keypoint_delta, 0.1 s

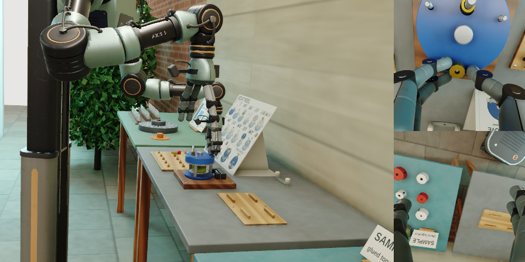R 17 170 1107, 3 100 0, -47 1 88, 126, tips 0 -75 146, 12 74 147, -12 74 147. L 86 392 1792, 0 100 0, -34 0 94, 19, tips 0 18 145, 12 -18 146, -12 -18 147. Base. Camera 519, 1 18 98, 100 -7 0

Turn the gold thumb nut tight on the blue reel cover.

R500500500t500500500i500500500m500500500 L500500499479499492520500510t500501500i500500500m500500500 B500500500
